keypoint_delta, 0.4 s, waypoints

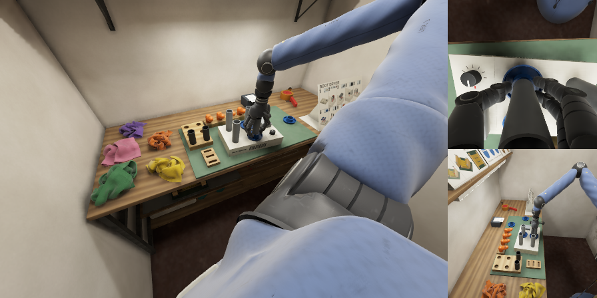R 179 521 676, -1 100 0, -95 -1 -31, 38, tips 0 -31 177, 15 29 178, -15 30 178. Base. Head -46 44. Camera 629, 0 70 72, 100 0 0

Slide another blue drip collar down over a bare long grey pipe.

R500498501513500503487500495t500491500i500510500m500509500 B500500500
